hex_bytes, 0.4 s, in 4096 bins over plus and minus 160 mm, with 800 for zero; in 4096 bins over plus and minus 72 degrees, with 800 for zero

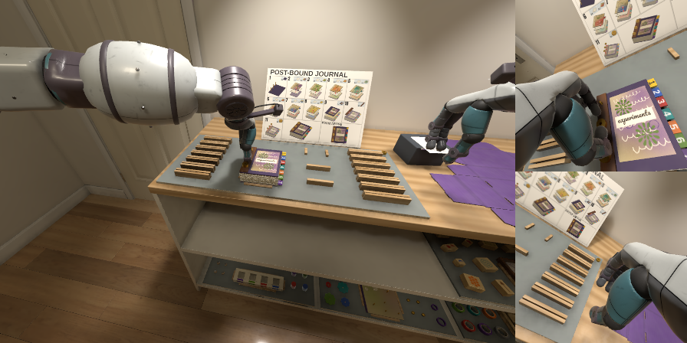R 449 239 400, 0 100 0, 19 0 98, 40, tips 22 28 153, 30 88 154, 6 88 154. L -33 346 541, 1 100 -4, 5 -4 -100, 11, tips 24 -36 133, 26 -81 136, 9 -54 92. Base. Camera 412, 0 61 79, 100 0 0

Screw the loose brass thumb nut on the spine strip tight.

800800800800800800AA18008008008008008008008008007FC82483A7FB845288E8E800800800800800800800800800800800800
